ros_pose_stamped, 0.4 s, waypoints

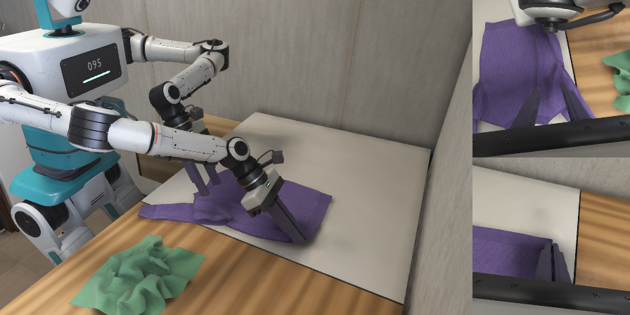R 734 -61 821, 67 -3 -75, -4 -100 1, 4. L 480 -20 876, 46 -6 -88, -12 -99 0, 47. Base. Camera 841 -700 1417, -33 79 -51, 92 38 -1
right_pose: {position: {x: 0.7342, y: -0.0611, z: 0.8208}, orientation: {x: 0.934, y: -0.016, z: 0.357, w: 0.010}}
right_gripper: {position: 0.0040}
left_pose: {position: {x: 0.4795, y: -0.0203, z: 0.8765}, orientation: {x: 0.969, y: -0.060, z: 0.240, w: 0.014}}
left_gripper: {position: 0.0465}
base: {forward: 0.0000, left: 0.0000, turn_left: 0.000}

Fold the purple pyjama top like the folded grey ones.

right_pose: {position: {x: 0.7329, y: -0.0605, z: 0.8166}, orientation: {x: 0.935, y: -0.017, z: 0.354, w: 0.009}}
right_gripper: {position: 0.0000}
left_pose: {position: {x: 0.4661, y: -0.0776, z: 0.8508}, orientation: {x: 0.969, y: -0.060, z: 0.240, w: 0.016}}
base: {forward: -0.0002, left: 0.0000, turn_left: 0.000}
